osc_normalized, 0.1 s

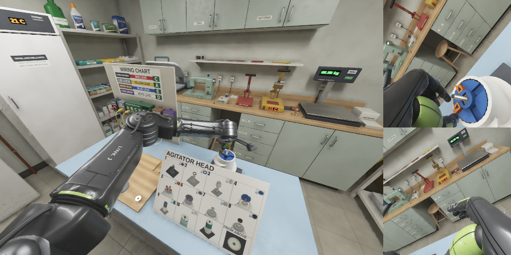R 442 -366 469, 40 83 -38, 90 -44 -4, 96, tips 15 -12 123, 21 106 124, 4 106 125, -13 107 122, -28 104 102. L 633 98 198, 6 26 -96, -99 14 -2, 12, tips 15 -28 125, 15 -66 126, 7 -43 73, -10 -40 65, -21 -39 59. Base. Camera 105 34 650, 77 35 -53, 41 -91 0

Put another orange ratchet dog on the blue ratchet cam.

[0.000, 0.000, 0.000, 0.000, 0.000, 0.000, -1.00, 0.000, 0.000, 0.000, 0.000, 0.000, 0.000, 0.000, 0.000, 0.000, 0.000, 0.000, 0.000, 0.000, 0.000, 0.000, -0.034, 0.129, 0.034, -0.018, 0.005, 0.084, 0.76, 0.000, 0.000, 0.000, 0.000, 0.000, 0.000, 0.000, 0.000, 0.000, 0.000, 0.000, 0.000, 0.000, 0.000, 0.000, 0.000, 0.000, 0.000]
